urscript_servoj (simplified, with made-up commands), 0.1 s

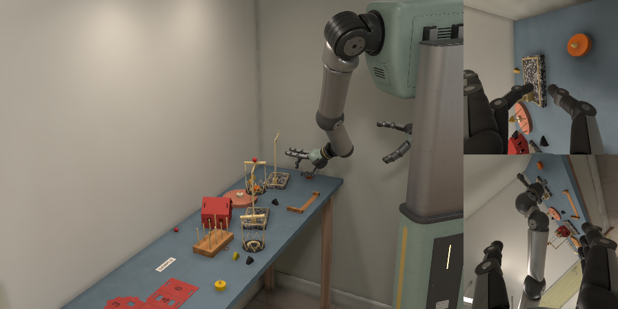R joints -35 45 -27 124 -9 1 -134, 314 -66 268, 56 75 -34, -61 10 -78, 126, tips 0 -75 145, 23 74 147, 0 74 147, -23 74 147. L joints 29 -1 -72 37 43 -59 77, 610 165 69, 57 53 -63, -42 -47 -77, 23, tips 0 21 144, 23 -100 131, 0 -20 146, -23 -100 131. Torso joints 929. Base. Camera -1167 870 871, 91 -20 -35, -23 -97 -5
right: servoj([-0.6098, 0.7900, -0.4701, 2.1680, -0.1488, 0.0144, -2.3343])
right: rq_move(0)
right: set_thumb([0.000, -0.075, 0.145])
right: set_index([0.023, 0.074, 0.147])
right: set_middle([0.000, 0.074, 0.147])
right: set_ring([-0.023, 0.074, 0.147])
left: servoj([0.5010, -0.0142, -1.2574, 0.6471, 0.7449, -1.0229, 1.3365])
left: rq_move(209)
left: set_thumb([0.000, 0.021, 0.144])
left: set_index([0.023, -0.100, 0.131])
left: set_middle([0.000, -0.020, 0.146])
left: set_ring([-0.023, -0.100, 0.131])
set_torso([0.929])
set_base([0.000, 0.000, 0.0000])

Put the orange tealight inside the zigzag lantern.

left: servoj([0.4838, -0.0001, -1.1750, 0.7147, 0.7206, -1.0075, 1.4231])
left: set_index([0.023, -0.104, 0.128])
left: set_ring([-0.023, -0.104, 0.128])
